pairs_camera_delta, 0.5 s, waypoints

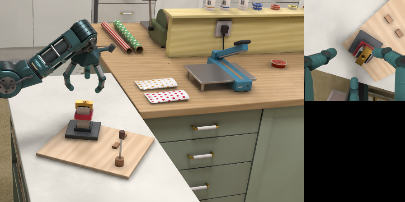R -221 -59 1687, -9 80 60, -2 60 -80, 81, tips 0 -48 152, 42 24 152, -43 25 152. Base. Camera 877, 9 -90 -43

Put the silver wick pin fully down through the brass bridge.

position x=+13 y=+10 z=-17 rotation rx=-1.3 ry=+1.8 rz=+0.7 grip=-16 thumb thumb_x=+0 thumb_y=+10 thumb_z=+0 index index_x=-8 index_y=-5 index_z=+0 middle middle_x=+8 middle_y=-5 middle_z=+0
